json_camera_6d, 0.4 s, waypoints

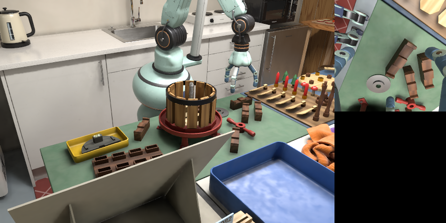R 308 -118 1245, 3 90 43, 50 36 -78, 131, tips 0 -74 146, 63 36 147, -64 37 146. Base. Camera 576, -1 -88 -47
{"arm": {"position": [0.308, -0.118, 1.245], "rotation": [0.863, -0.238, 0.445, 0.504, 0.362, -0.785], "gripper": 0.131, "thumb": [0.000, -0.074, 0.146], "index": [0.063, 0.036, 0.147], "middle": [-0.064, 0.037, 0.146]}, "base": [0.000, 0.000, 0.000]}

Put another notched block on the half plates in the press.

{"arm": {"position": [0.311, -0.086, 1.265], "rotation": [0.864, -0.239, 0.442, 0.502, 0.362, -0.785], "gripper": 0.142, "thumb": [0.000, -0.082, 0.146], "index": [0.071, 0.041, 0.147], "middle": [-0.071, 0.041, 0.146]}, "base": [0.000, 0.000, 0.000]}
